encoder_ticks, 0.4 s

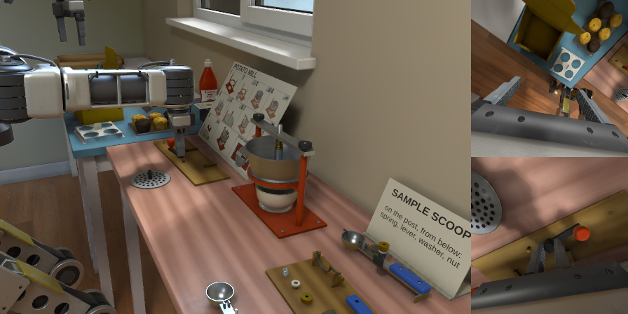R joints 85 11 -98 72 -92 80 84, 499 -20 26, 0 0 -100, 39 92 0, 19. L joints -13 119 26 93 119 -99 24, 380 420 299, 0 0 -100, 16 -99 0, 110. Torso joints 296. Base. Camera -92 -1003 494, 58 71 -39, 78 -63 1
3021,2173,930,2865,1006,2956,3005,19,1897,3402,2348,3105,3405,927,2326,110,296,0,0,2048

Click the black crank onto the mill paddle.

3044,2183,943,2880,1021,2979,2999,0,1897,3402,2348,3105,3405,927,2326,110,296,0,0,2048
